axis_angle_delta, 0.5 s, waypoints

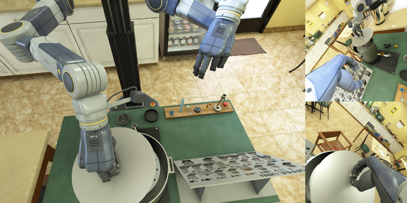R 703 11 367, 0 0 -100, 100 2 0, 16, tips 16 30 124, 25 61 125, 7 60 125, -10 43 56, -22 42 51. L 476 296 470, 0 0 -100, -83 56 0, 36, tips 15 -21 124, 24 -72 126, 6 -72 125, -10 -40 66, -21 -39 60. Base. Camera 830 113 807, -59 4 -81, 10 100 -2

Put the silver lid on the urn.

right position: -0.4 4.5 -1.7; rotation: 0.59 -0.78 0.22 0.3; gripper: 0.1; thumb: 0.2 2.0 -0.6; index: -0.2 -1.1 -0.4; middle: -0.1 -0.9 -0.4; ring: 0.0 0.0 0.0; little: 0.0 0.0 0.0
left position: 0.0 0.0 0.1; thumb: 0.0 0.0 0.0; index: 0.0 0.0 0.0; middle: 0.0 0.0 0.0; ring: 0.0 0.0 0.0; little: 0.0 0.0 0.0
base: 0.0 0.0 0.0
